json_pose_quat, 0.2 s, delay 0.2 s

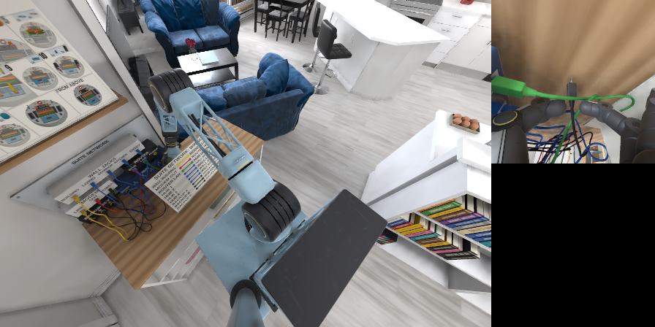R 739 159 862, -23 39 -89, -84 -54 -1, 18, tips 0 -22 158, 30 122 159, 0 19 160, -30 124 157. Base. Camera -7 158 1808, 41 -35 -84, -65 -76 0
{"arm": {"position": [0.739, 0.159, 0.862], "rotation": [0.120, -0.852, 0.467, 0.203], "gripper": 0.018, "thumb": [0.000, -0.022, 0.158], "index": [0.030, 0.122, 0.159], "middle": [0.000, 0.019, 0.160], "ring": [-0.030, 0.124, 0.157]}, "base": [0.000, 0.000, 0.000]}

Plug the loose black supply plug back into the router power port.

{"arm": {"position": [0.739, 0.160, 0.860], "rotation": [0.120, -0.850, 0.471, 0.202], "index": [0.030, 0.125, 0.157]}}
